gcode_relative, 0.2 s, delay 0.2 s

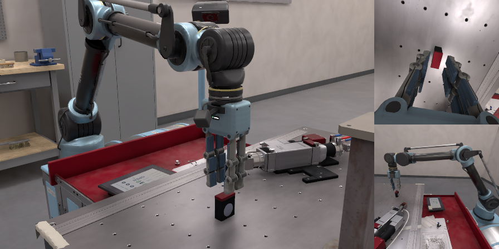R 351 850 88, -1 0 -100, 0 -100 0, 34. Camera 843 1288 384, -64 -72 -27, -74 67 -1

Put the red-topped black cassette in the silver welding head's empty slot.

G91 G1 X0.0 Y0.3 Z-7.0 A0.0 B0.0 C0.0 S34.0
